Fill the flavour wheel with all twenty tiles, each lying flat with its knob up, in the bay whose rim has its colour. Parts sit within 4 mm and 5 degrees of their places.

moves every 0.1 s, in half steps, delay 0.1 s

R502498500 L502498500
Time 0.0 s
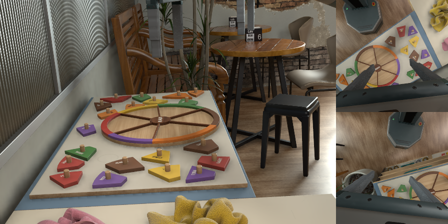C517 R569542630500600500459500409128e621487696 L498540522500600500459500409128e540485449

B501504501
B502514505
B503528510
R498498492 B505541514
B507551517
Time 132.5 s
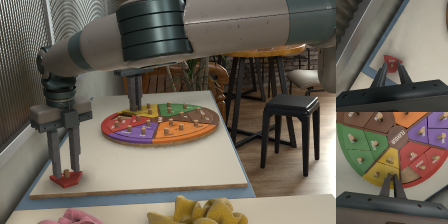C517 R466599590498600500423499436012e543525633 L434601473492599509575500567036e496514405

hold
hold
hold
hold
hold
R502502502500500500524 L502498502500500500465
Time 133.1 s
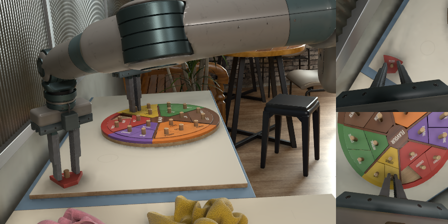C517 R466599590500600500424500436012e541525630 L434602473492599509575500567036e496514405

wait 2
R502498500
hold
R502494500 L502496500
R504488502 L502490500
R504466502 L504468506500498500500
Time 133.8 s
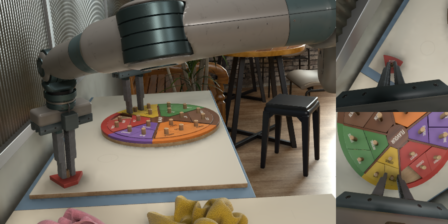C517 R466599590500600500424500436036e541525630 L434602473492599509575500567012e496514405

R504444506 L505444516500496500500
R501434516 L512426545500488500500
R501438528 L519424577500478500500
R498458544 L527434619500468500500
R497476558 L531452650498458500500e461466614
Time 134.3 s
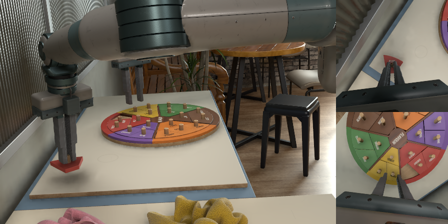C517 R466590592500600501424500436036e542520632 L435592478491599509571500571012e495510407

R497490566e511490515 L535472670498454500500
R497496568 L538486676500450500500
R497496568 L538492678500450502500
R497496566 L538496678502450502500
R497496566 L538498678502450502500
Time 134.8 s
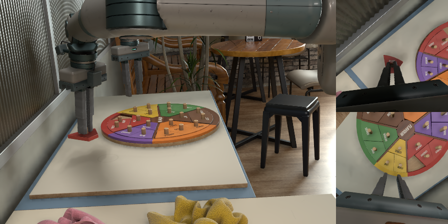C517 R465588604500600500424500436036e544518635 L441587509490599505546500589012e487505431

R497496566 L538498678502450500500e494500680
R497488566 L538498680502450500500
R497480566 L538496680500450502500
R497472566 L540498678500452502500
R497468566 L538500674500456502500
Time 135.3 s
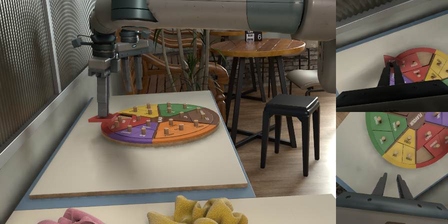C517 R464587617500600500424500435036e547517638 L448587545489599501513500599012e486505465

R497466562 L535506656502464502500
R498468556 L530514631502474502500
R498474546 L522522593502484502500
R499480532 L514526557
R499486520 L507520526502496502500
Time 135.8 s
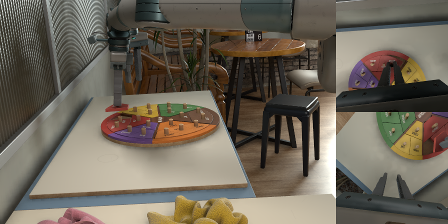C517 R463581630500600500424500435036e548514639 L454588575489599498490501599012e496509498

hold
hold
hold
hold
hold
hold
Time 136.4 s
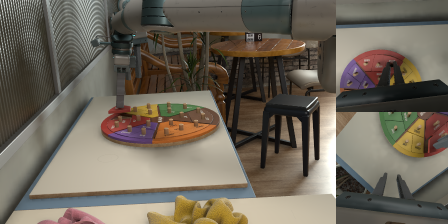C517 R462580633500600500424500436036e548513639 L455591579488599499488500599012e498512502

R502498496 L502498494
R502498494 L500498492
hold
hold
R502496496 L502498496
hold
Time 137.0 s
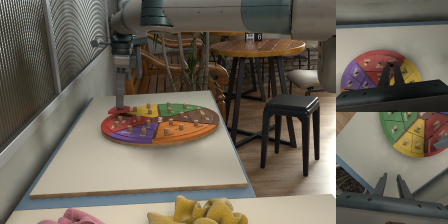C517 R462580632500600500424500436036e548513639 L454591578488599499488500599012e497512501

hold
L504512498
L504524498
L504532498
L502530498
L502524496
L502518496
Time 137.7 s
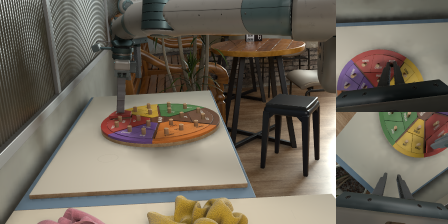C517 R462580632500600500424500436036e548513639 L455596578488599498488500599012e498514502

L502514496
hold
L502504498
hold
hold
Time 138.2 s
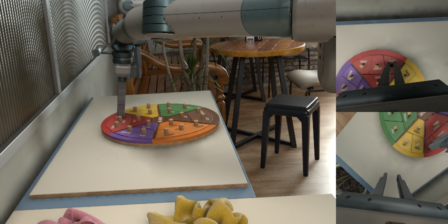C517 R462580632500600500424500436036e548513639 L455599578488599499488500599012e498516502

L502500498500500500524
hold
hold
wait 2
L502494496
L502488494
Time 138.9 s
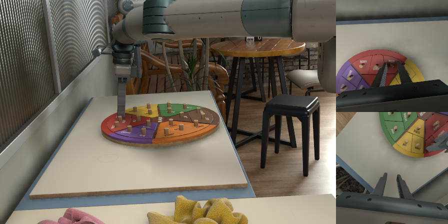C517 R462580632500600500424500436036e548513639 L455599578488599498488500599036e498516502

L502466490
L505444482
L508434456500500498500
L511438424
L513458382500500494500
